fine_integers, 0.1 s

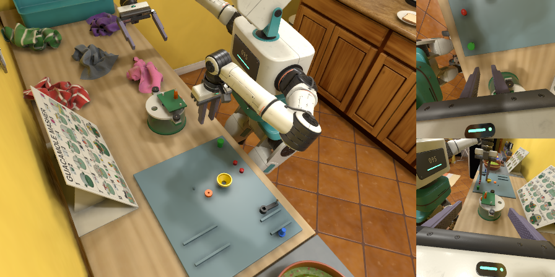R 464 -215 242, -16 89 -43, 98 17 0, 128. L 371 166 138, 4 -13 -99, 99 16 2, 32. Base. Camera 696 851 893, -29 -59 -75, -92 39 6
46420,-21521,24186,-13657,-16278,-8672,12800,37068,16635,13809,19624,22999,-1195,3178,0,0,0

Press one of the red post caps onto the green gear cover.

46423,-21531,24162,-13665,-16283,-8666,12800,34916,21294,11139,19907,23346,-736,3178,-6,0,4
